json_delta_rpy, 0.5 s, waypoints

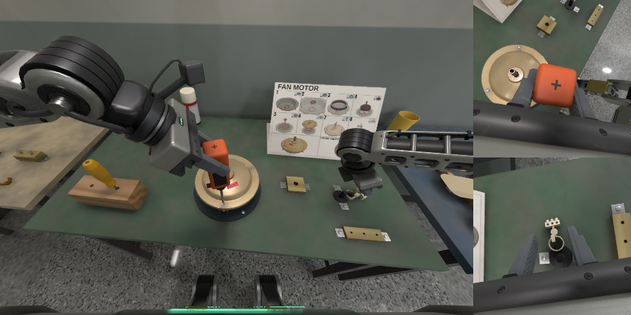R 376 -387 79, 1 -58 -81, -100 -1 -1, 44. L 317 33 263, 16 -60 -78, -96 -26 0, 42. Base. Head 0 49. Camera 118 0 496, 66 0 -75, 0 -100 0

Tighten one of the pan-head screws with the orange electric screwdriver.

{"right": {"position": {"x": -0.1, "y": 0.0, "z": 0.1}}, "left": {"position": {"x": 1.3, "y": 0.4, "z": -13.6}, "rotation": {"roll": 0.5, "pitch": -0.1, "yaw": 0.1}, "grip": 0.29}, "head": {"pan": 0.0, "tilt": -0.2}}
